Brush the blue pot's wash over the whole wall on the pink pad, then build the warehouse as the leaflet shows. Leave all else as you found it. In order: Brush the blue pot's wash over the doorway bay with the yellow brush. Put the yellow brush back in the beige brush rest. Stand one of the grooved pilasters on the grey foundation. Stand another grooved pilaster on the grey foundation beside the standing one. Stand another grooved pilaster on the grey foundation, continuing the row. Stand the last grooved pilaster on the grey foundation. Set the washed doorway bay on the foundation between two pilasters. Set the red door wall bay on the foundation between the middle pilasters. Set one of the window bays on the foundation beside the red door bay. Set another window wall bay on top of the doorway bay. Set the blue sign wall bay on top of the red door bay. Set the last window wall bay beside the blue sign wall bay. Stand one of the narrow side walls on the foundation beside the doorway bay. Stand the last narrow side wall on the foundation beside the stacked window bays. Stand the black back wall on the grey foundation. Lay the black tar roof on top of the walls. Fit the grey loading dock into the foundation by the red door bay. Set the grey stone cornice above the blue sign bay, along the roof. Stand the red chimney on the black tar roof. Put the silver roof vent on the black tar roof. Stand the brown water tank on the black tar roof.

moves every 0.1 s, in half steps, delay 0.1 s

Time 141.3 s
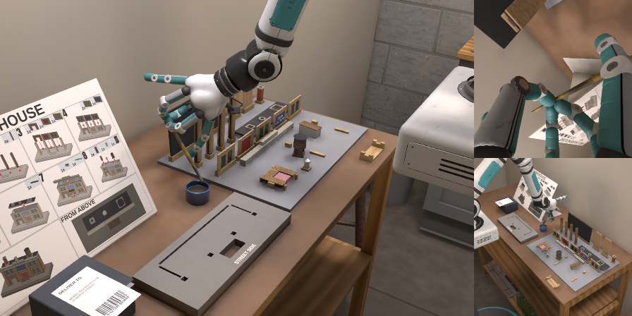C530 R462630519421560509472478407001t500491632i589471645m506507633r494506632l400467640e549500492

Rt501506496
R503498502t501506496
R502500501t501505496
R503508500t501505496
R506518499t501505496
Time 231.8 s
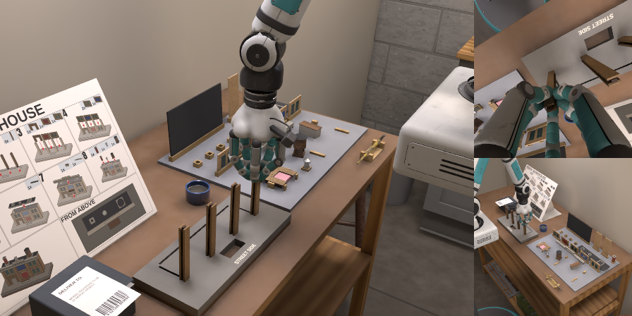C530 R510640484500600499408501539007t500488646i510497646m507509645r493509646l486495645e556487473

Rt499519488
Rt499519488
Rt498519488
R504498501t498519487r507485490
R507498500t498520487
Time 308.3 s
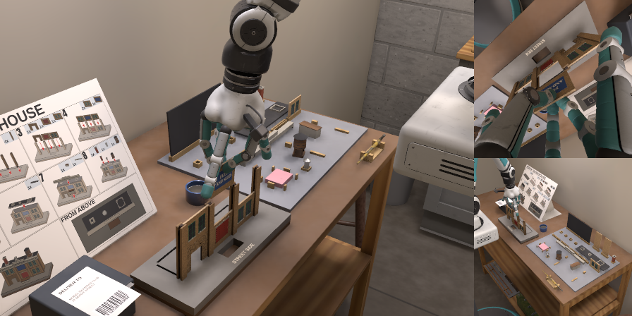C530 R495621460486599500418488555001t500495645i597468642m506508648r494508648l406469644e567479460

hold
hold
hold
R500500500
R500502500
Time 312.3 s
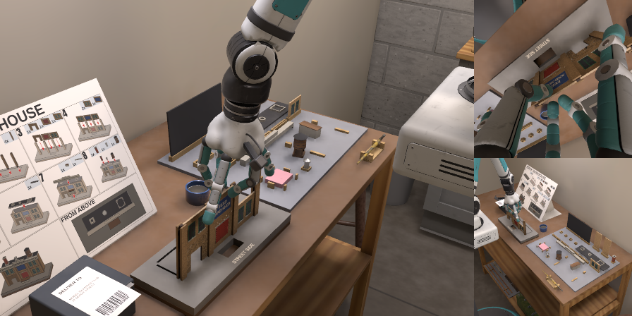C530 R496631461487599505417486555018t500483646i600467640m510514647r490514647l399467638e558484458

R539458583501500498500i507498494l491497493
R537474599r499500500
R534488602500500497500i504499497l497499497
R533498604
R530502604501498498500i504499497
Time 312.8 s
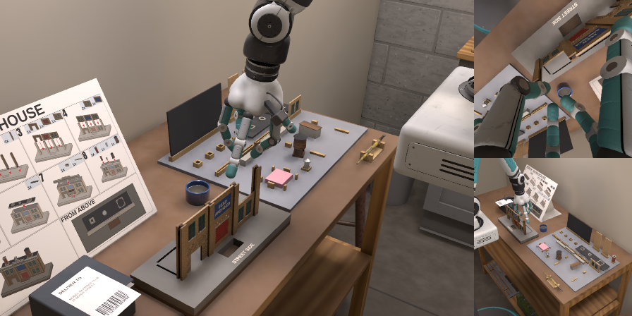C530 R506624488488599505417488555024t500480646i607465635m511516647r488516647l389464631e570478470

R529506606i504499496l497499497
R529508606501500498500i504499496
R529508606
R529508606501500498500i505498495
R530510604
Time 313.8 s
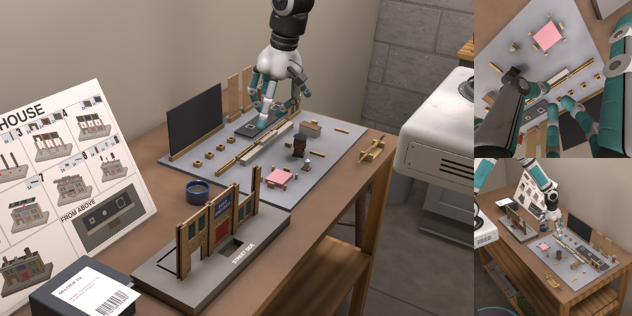C530 R522630545490599504416489553024t500480646i609464633m511516647r488516647l388464630e571487498

R530516601501500498500
R530518601
R532520602
R533522601503500500500
R532524598
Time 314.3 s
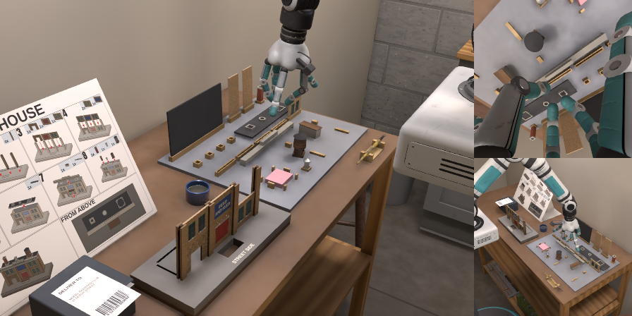C530 R530636573491599504416490553024t500480646i609465633m511516647r488516647l388464630e572497514

R533526596501500498500
R533528596
R535530595
R534532592
R533532586
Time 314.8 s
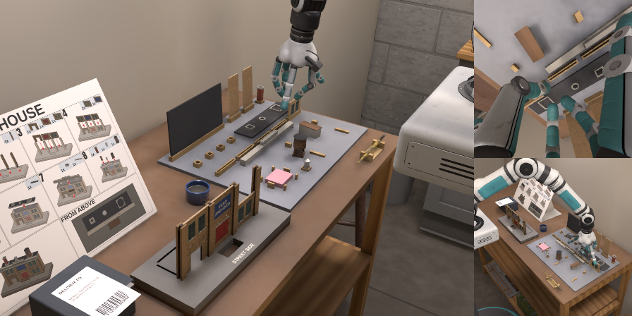C530 R539645600492600504416491553024t500480646i609465633m511516647r488516647l388464630e576513529

R526528569
R520518547
R511508523
hold
hold
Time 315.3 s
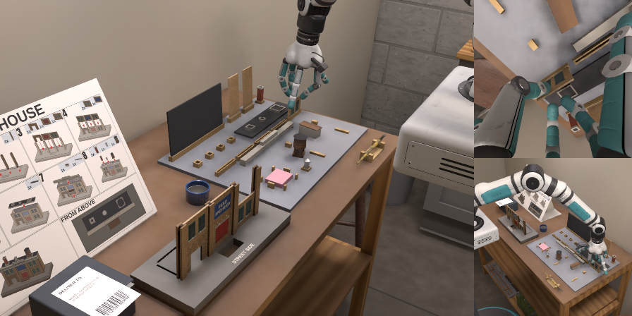C530 R543650612492600505416491553024t500480646i609465633m511516647r488516647l388464630e578523535

hold
hold
hold
R500498497
R498496496
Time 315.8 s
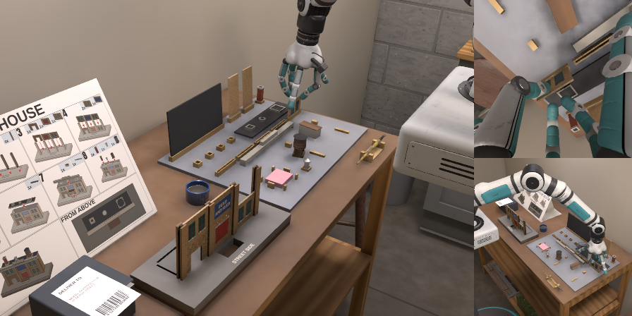C530 R543650612492600505416490553024t500480646i609465633m511516647r488516647l388464630e578522535

hold
hold
hold
R501508496t500503501m498496500r503497500l499500499
R501518496t500504501m497495500r504496500
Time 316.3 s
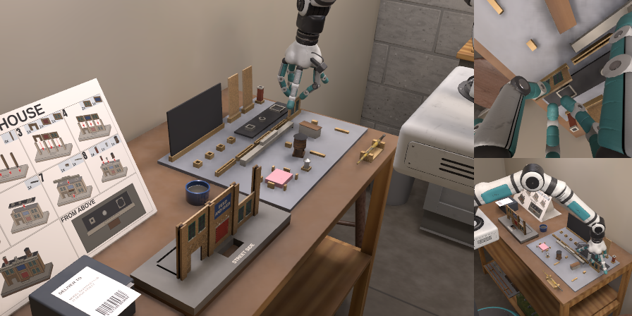C530 R543650611492600505416490553023t500481646i609465633m511516647r488516647l388464630e578523535

R500520497t500505500r504496500
R498516499500498500500t500506499m496495499r503495499
Rt500506499m496495499r503495499
R500502497t500505500m497495500r503495500
Rt500504500m497496500r503496500
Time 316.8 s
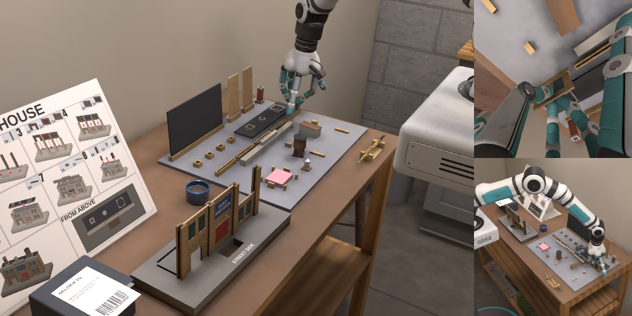C530 R543654611492600504415491552006t500489646i609465633m507509647r493509647l389464631e577525536

Rt500504501m496495501r504496500
Rt500503500m495494501r505494501
Rt500503498i503499497m496496498r504496499
Rt500508494i501500499m494493492r506493493l501500500
R501496498t500513491i498501502m491490489r509490489l504501503
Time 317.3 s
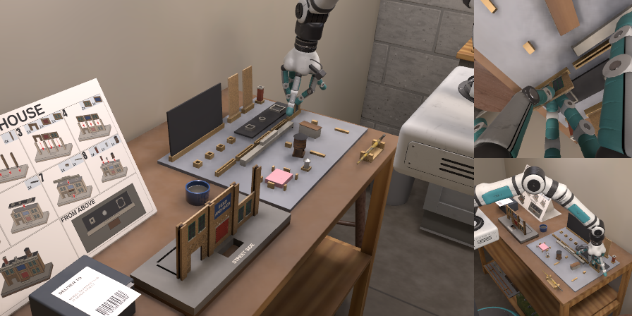C530 R542654611492600504415491552002t500491647i609465633m506506649r494506649l390464632e577526536

R501486498i495502504l506502505
R501474498t500512493i494502504m491489491r509489491l505502504
R502470497i495501504r509489492l503501502
R502472497i494502504l502500501
R500482497i494502504
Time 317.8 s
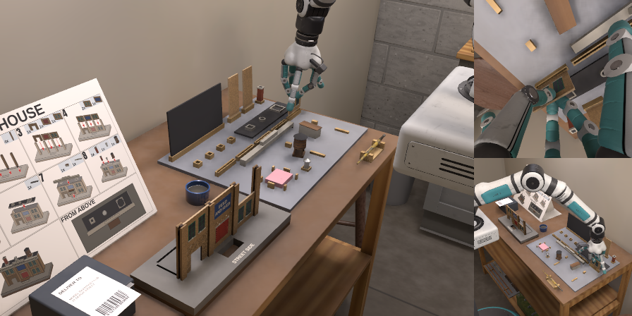C530 R543649611492600505415490552001t500493646i603467638m506507647r494507647l402468641e578522535

Ri497501502l498499499
hold
hold
R497488478
R490476456
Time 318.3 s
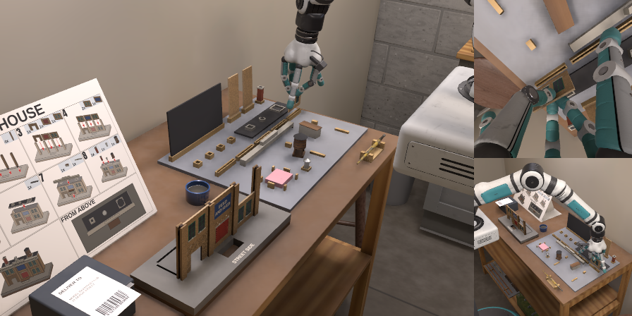C530 R542648609492600504415491552001t500493646i596469642m506507647r494507647l400467640e577520534

R484466431
R480460416
R477458409
R475460405
R477464403497502500500
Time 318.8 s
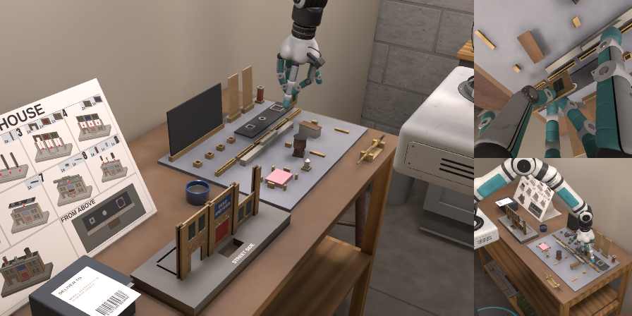C530 R536638588492600505415490552001t500493646i596469642m506507647r494507647l400467640e575503521

R477464403
R477466403
R475468402
R475472402497500500500
R474472404
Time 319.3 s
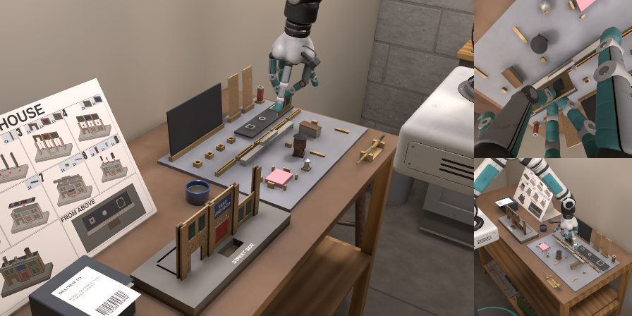C530 R529629561492600504416491553001t500493646i597469642m506507647r494507647l400467640e574490505

R475472402
R475474402499500502500
R475476402498502503500
R475476402
R475476405
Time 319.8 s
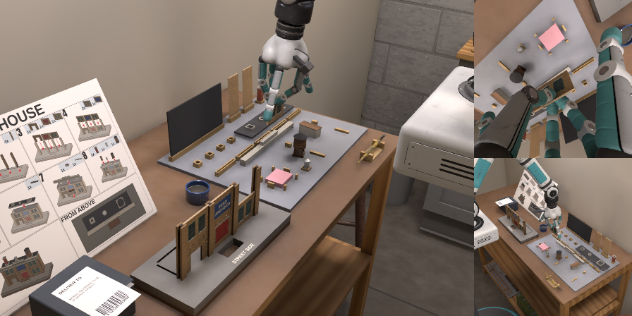C530 R521622534490599504417490554001t500493646i597469642m506507647r494507647l400467640e575481489

R475476405497500500500
R475476402496500502500
R475478402
R475480402
R475480402496502502500
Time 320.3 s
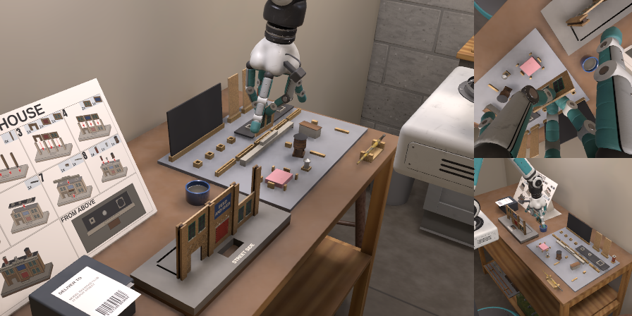C530 R514617508490599503417490554001t500493646i597469642m506507647r494507647l400467640e577476475

R475484402
R477490403
R478504405
R479518413498500503500t500512493m490489492r510490492l501501500
R487528436
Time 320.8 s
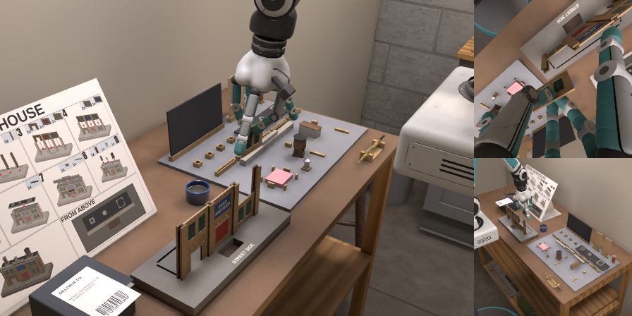C530 R506617481489599502417489555001t500493646i597469642m506507648r494507647l401467640e576475466

R496530462l502501501
R501518486497500500500m490489491l505502503
R502506497l506502504
hold
hold
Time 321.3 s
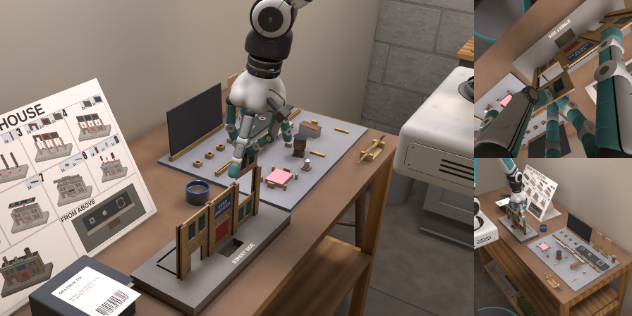C530 R505621476488599500417490556001t500493646i597469642m506507648r494507648l406470644e572477466

hold
Rl499500499
R504498505
hold
Rl502500500
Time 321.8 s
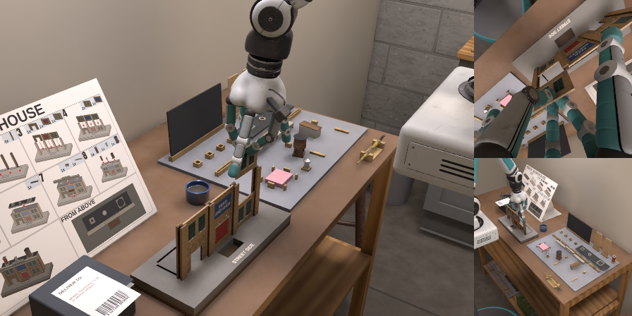C530 R505621477488599500417490555001t500493646i597469642m506507648r494507648l407470643e572477466

hold
Rl503501501
hold
hold
hold
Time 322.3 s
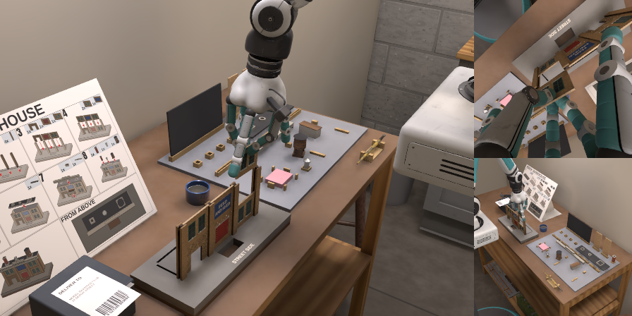C530 R505621477488599500417490556001t500493646i597469642m506507648r494507648l410471644e572477466

R503500500
R503502500
R502504501
R502506501
R504506501
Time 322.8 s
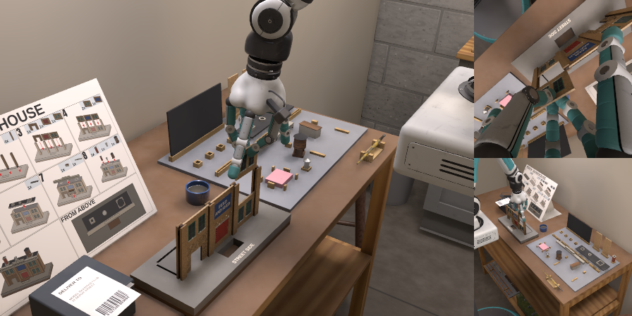C530 R505622476488599500417490556001t500493646i597468642m506507648r494507648l410471644e571477466

R508502503500502503500
R506502502503502500500
R502504497508500496500
R498506493509500494500
R499506494507500498500
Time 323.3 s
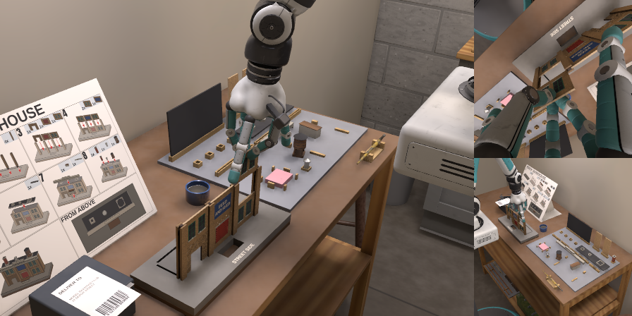C530 R506624476490599504418489556001t500493646i597468642m506507648r494507648l410471644e570478465

R500506500503500500500
R503506502
R504506501
R503502500
hold
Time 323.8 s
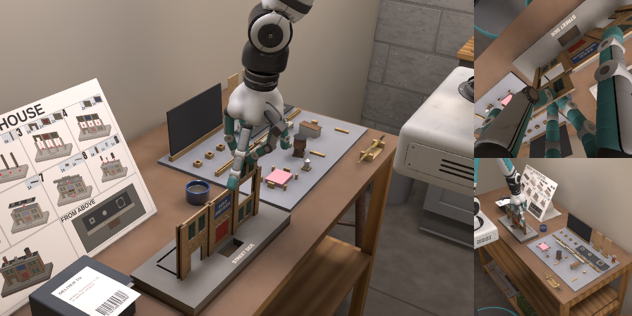C530 R505626476491599506418489556001t500493646i597468642m506507648r494507648l410471644e567479465

hold
hold
R504510501
R504524501
R502534501
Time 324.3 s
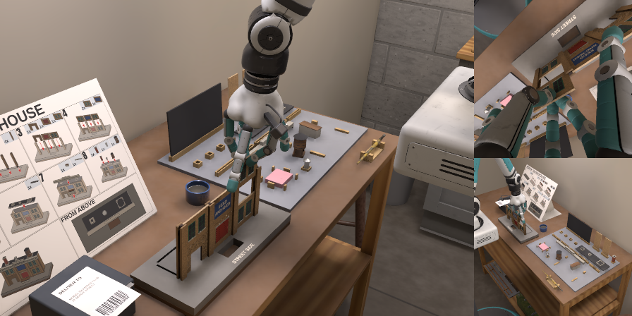C530 R505628476491599506418489556001t500493646i597468642m506507648r494507648l410471644e565480465

R502536501
R503532500
R504522501
R504510501
hold
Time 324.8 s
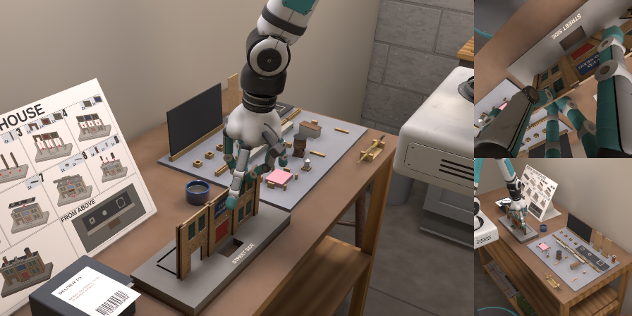C530 R505636476491599506418489556001t500493646i598468642m506507648r494507648l410471644e559484466

hold
R503500500t500509494m491492493r507492494l501500501
R503502500t500503498i501500500m497497498r502497498l501500500
Rt500499500m501500500r500501500l500500499
Rm501500500l499500500
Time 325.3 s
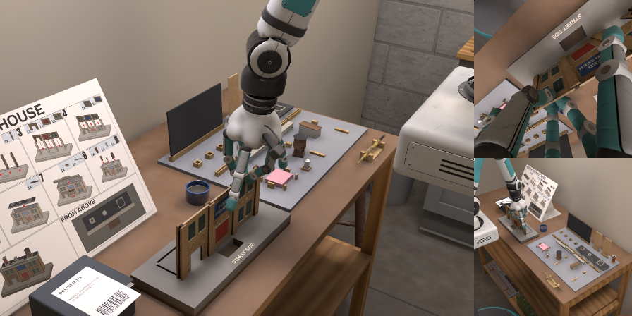C530 R505636476491599506418489556003t500492646i598469642m506508648r493508648l411471645e559484466

Rt500499500m501500500r500501500l499500500
Ri499500501m500501499
R503492502t500497500i500500501m501502499r498502499l499500499
R505482504t500492500i505498496m503505499r497505499l492497495
R509466514t500489500i508497494m504507499r495507499l487496492
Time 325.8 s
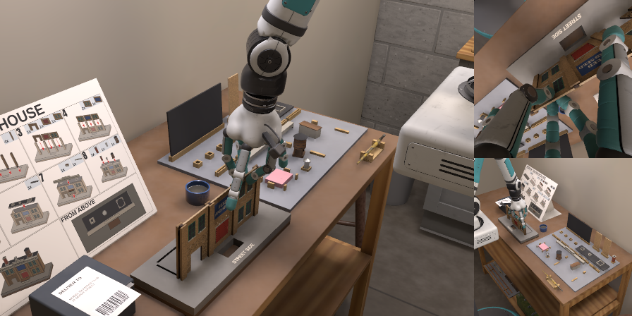C530 R505635476491599506418489556009t500488646i598468641m508510647r492510647l408470643e560483466

R516452529t500489500i512496491m505508499r495508499l487495492
R516444556t500494501l486495491
R512446578500498497500i506498495r498503500l489496492
R506460594i504499497
R498472600i504499497l496499497
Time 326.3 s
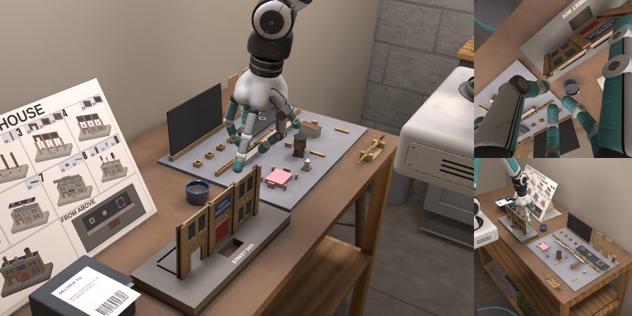C530 R508622492491599506417490555028t500478647i608465634m513518646r487518646l389464631e571478471

R494480602i504499496
R494486602501500498500i504499496
R494490602
R493492604500498500500l498499498
R493494604498498499500
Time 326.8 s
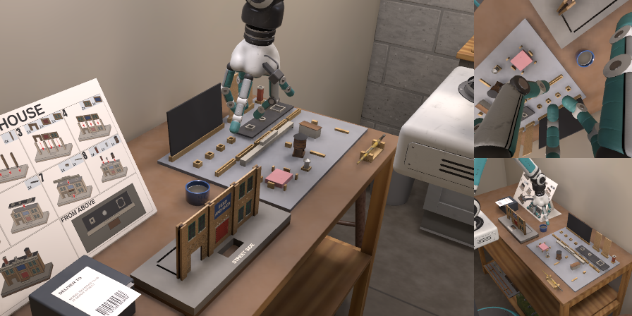C530 R506619521492600505416491554028t500478647i610465632m513518646r487518647l389464631e570481482

R493496604
R493498604
R493498604
R493500601501498498500
R493502601
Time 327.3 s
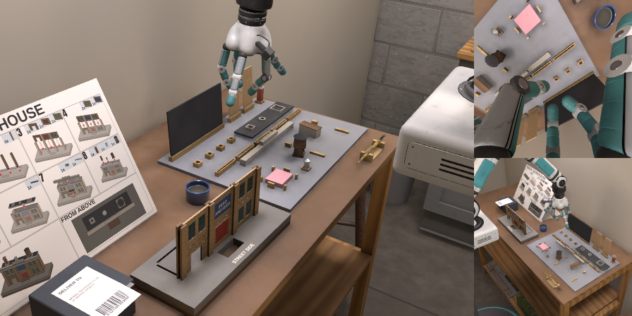C530 R503619549493600504416493553028t500478647i610465632m513518646r487518647l387463629e565489496

R492504603
R492504603
R493508601500500500500
R496514601
R496522601
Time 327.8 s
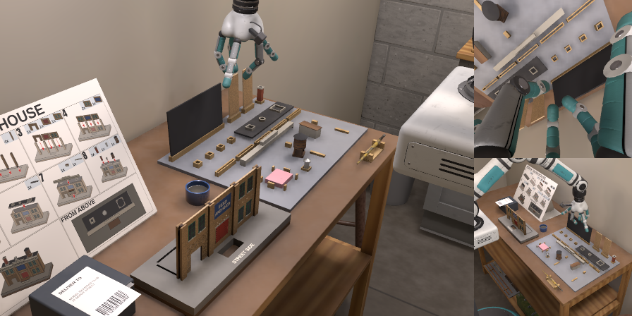C530 R501621577494600503415494553028t500478647i610465632m513518646r487518647l387463629e562503512

R495526598
R499532593501500498500
R500534584
R500532567
R501522546
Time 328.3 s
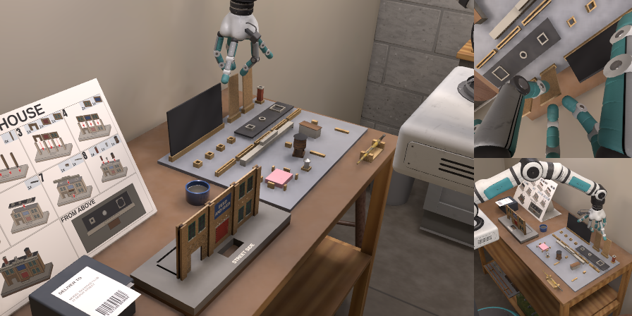C530 R500630602495600503415495553028t500478647i610465632m513518646r487518647l387463629e559525525

R502510521
hold
hold
hold
hold
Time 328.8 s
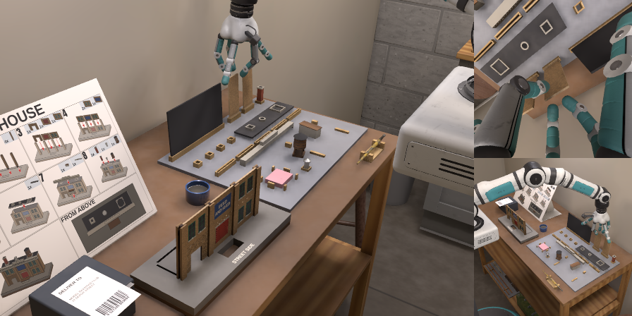C530 R500632605495600503415494553028t500478647i610465632m513518646r487518647l387463629e559528527

hold
R500498497
hold
hold
R502498497
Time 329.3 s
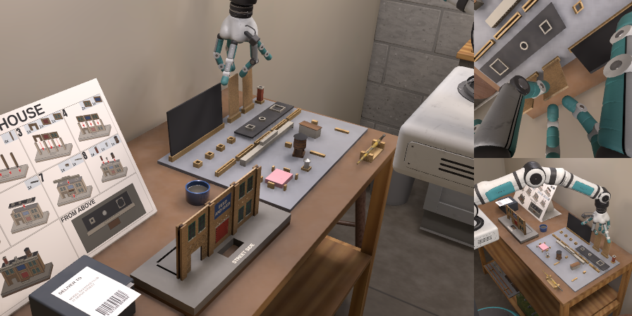C530 R500632604495600503415494553028t500478647i610465632m513518646r487518647l387463629e558528527

hold
hold
R501508498t500504500m498497500r502497500
R500520497498498499500t500506500m497496500r503496500
R500526497t500506500r503496500
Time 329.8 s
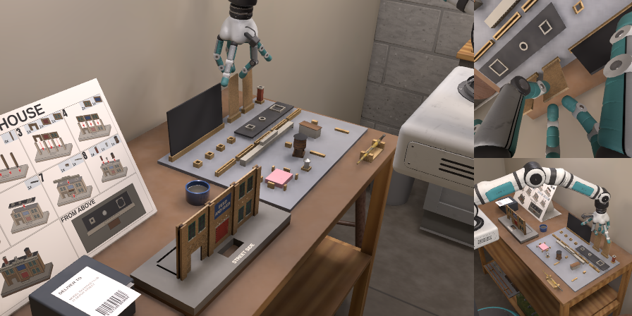C530 R500634604495600503415495553023t500481647i610465632m512516647r488516647l387463629e558530527

R498522499498500499500t500506500m497496500r503496500
Rt500506500m497496500r503496500
Rt500506500m497496500r503496500
R502498497t500506500m497496500r503495500
Rt500506500m497496500r504495500
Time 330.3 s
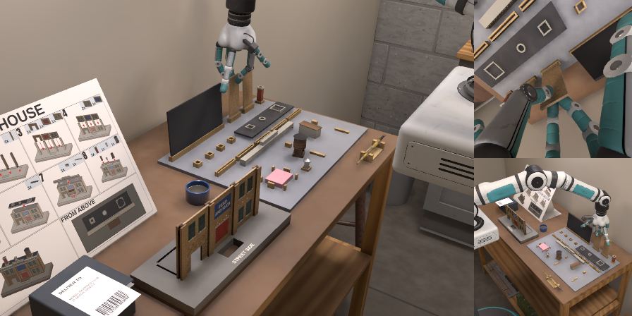C530 R499637604496600502415496553008t500490647i610465632m508511647r492510647l387463629e557533528

Rt500506499m497495499r504495499
Rt500501499m496495499r501499499
Rt500506496i502499497m497496497r504495496l501500501
Rt500514491i500499500m493491493r508490492l503501503
Rt500521487i497501502m490487489r511485489l506502506
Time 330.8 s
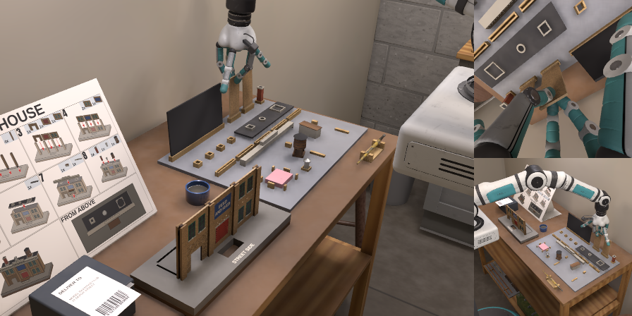C530 R499637604496600502415496553003t500493647i609465633m507509647r493509647l388463630e557533528

R501496498t500521486i495502504m489486488r511484488l507503507
R501486498t500519487i494502505l507503506
R500474500i494502505l507502505
R500468500i494502504l505502504
R501472498i496501503
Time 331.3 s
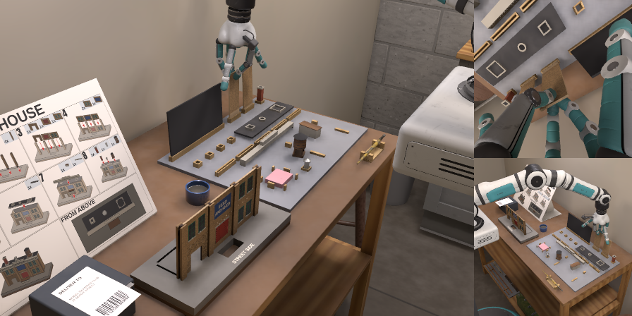C530 R499633604496600502415496553002t500494646i602467639m506509646r494509647l400468640e558531527

R501482498
Ri497501502l500500499
Ri499500500l501500500
hold
R504496495i499500500m490485489l505501503
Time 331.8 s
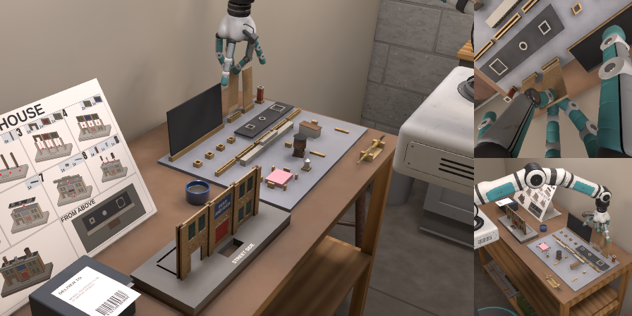C530 R499631604496600502415496553002t500494646i598468641m506509646r494509647l401468640e558530527

R507486478i496502503l506502503
R509476457500504500500i494502503
R508464432501512498500l504501502
R508460412501520498500i498500501l504501502
R503462401501528498500i497501501l504501502
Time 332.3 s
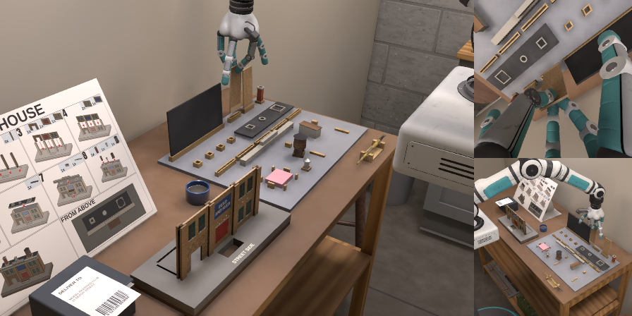C530 R500625591497600503420495560002t500494646i593470644m506509647r494509647l408470644e559513519

R498470397500532497500
R493478398500532497500
R490484399500532497500
R487488396500534497500
R484490397500536497500
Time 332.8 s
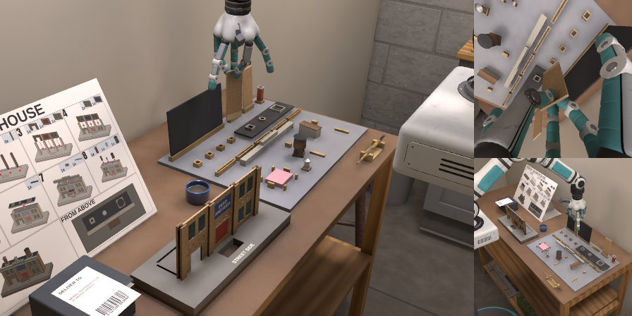C530 R498619563500600505442496581002t500494646i590471645m506509647r494509647l411471645e560498503

R481492397501536498500
R481494397501536498500
R481496397500536497500
R480496399500536497500
R480498399500536497500
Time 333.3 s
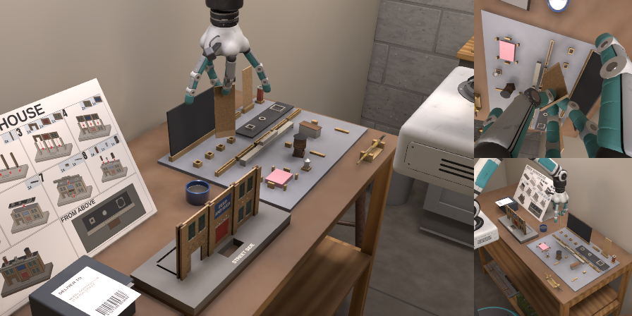C530 R492618534504600505472496596002t500494646i590471645m506509647r494508647l411471645e557491490

R478498397500534500500
R478500397500534500500
R479500400500534497500
R479500400500534497500
R479502400501534498500
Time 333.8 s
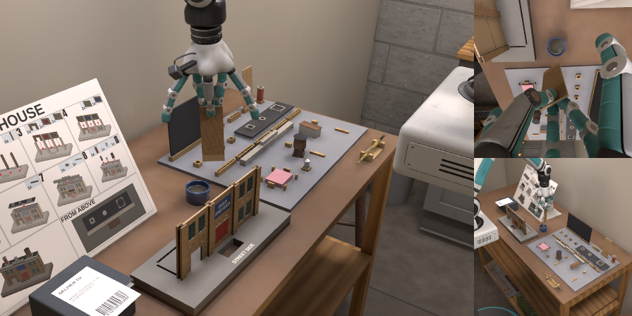C530 R485619506508600505504495600002t500494646i590471645m506509647r494508647l411471645e554490478

R479502400500532500500
R479504400498532499500
R479506400498530499500
R477510399501528498500t500518488i499500500r510483488
R479514400501528498500
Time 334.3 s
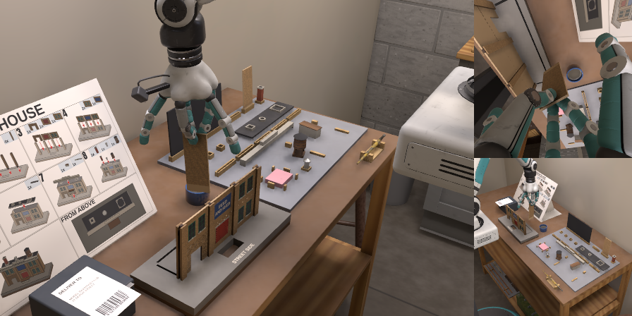C530 R478621478511599503533493594002t500494647i589471645m506509647r494508647l411471645e549492467

R479516400500526500500
R479520403500524500500
R478524405498520499500
R480528406498516499500
R479528413499510502500
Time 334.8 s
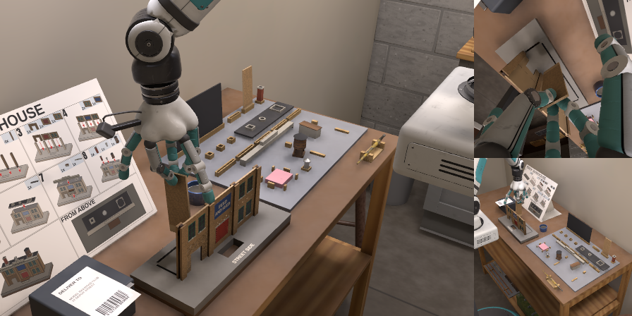C530 R472627451513599501552492585001t500494647i589471645m506509647r494508647l411471645e542499455

R485524432499504502500
R490516453
R498508476
hold
hold
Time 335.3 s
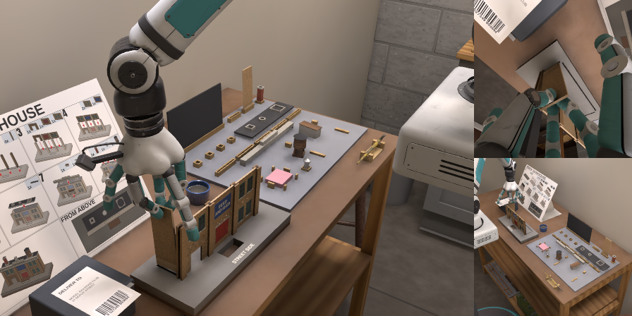C530 R469632440512599501554493584001t500494647i589471645m506509647r494508647l411471645e538503450

hold
hold
hold
hold
R503498502
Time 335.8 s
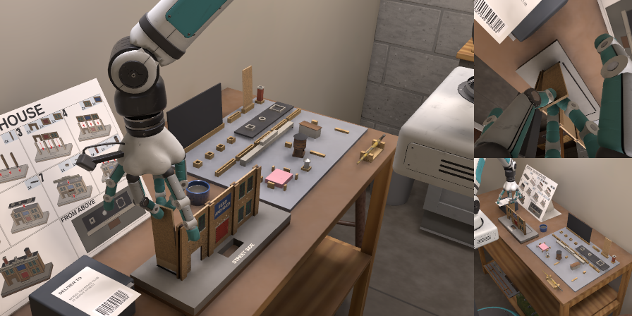C530 R469632440512599501553493584001t500494647i589471645m506509647r494508647l411471645e539503450

hold
hold
hold
hold
R503498502
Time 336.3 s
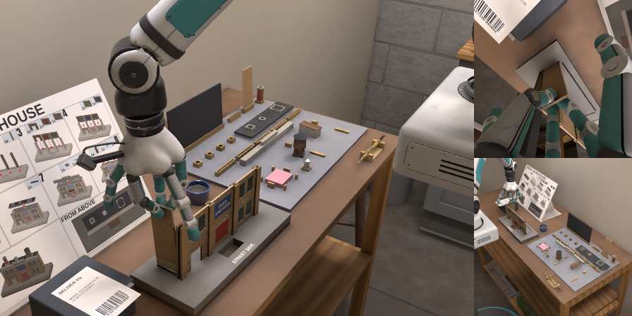C530 R469632440512599501553493584001t500494647i589471645m506509647r494508647l411471645e539503450

R503500502
R502502501
R502504501
R502506501
R503504502
